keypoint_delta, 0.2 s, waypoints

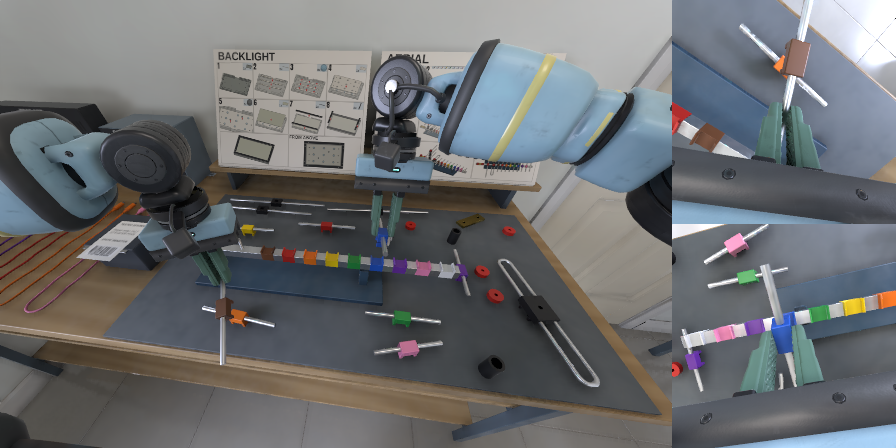R 83 267 289, -4 96 -29, -99 -1 11, 17. L -198 321 227, 8 99 -10, -96 5 -28, 7. Base. Camera 431, 0 67 75, 100 0 0

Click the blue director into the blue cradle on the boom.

R500501500483499502516499498 L438519491518495477501498483 B500500500
